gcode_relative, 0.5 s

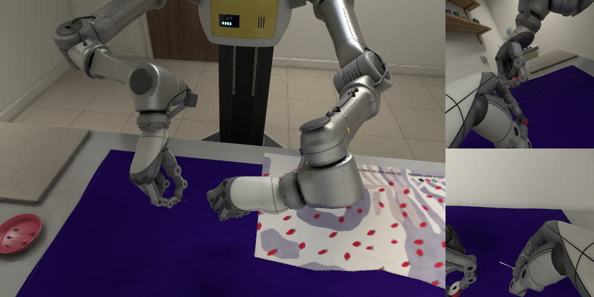R 764 -70 97, 12 44 -89, 93 -37 -6, 0, tips 19 44 123, 20 58 124, 7 48 69, -11 45 62. L 752 28 70, -16 -42 -89, -24 90 -38, 7, tips 17 -34 122, 18 -67 124, 7 -48 72, -11 -45 63. Camera 1119 78 569, -74 -11 -67, -14 99 0

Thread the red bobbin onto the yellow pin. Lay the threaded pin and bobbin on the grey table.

T1 G91 G1 X0.0 Y0.1 Z0.0
T2 G91 G1 X15.7 Y-7.9 Z29.0 A-15.9 B9.8 C5.9 S0.0
